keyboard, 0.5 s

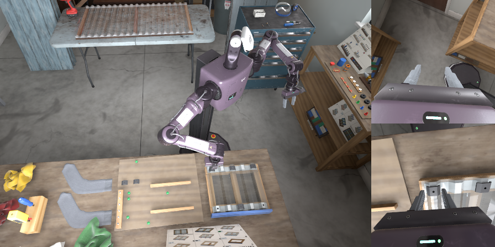R 192 1330 587, 0 100 0, 100 0 9, 43. L 755 1200 1017, 15 93 -34, -93 1 -38, 62. Base. Camera 1404, 1 82 58, 100 -2 0

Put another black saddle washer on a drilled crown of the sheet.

R> a81 r18 s12 z4
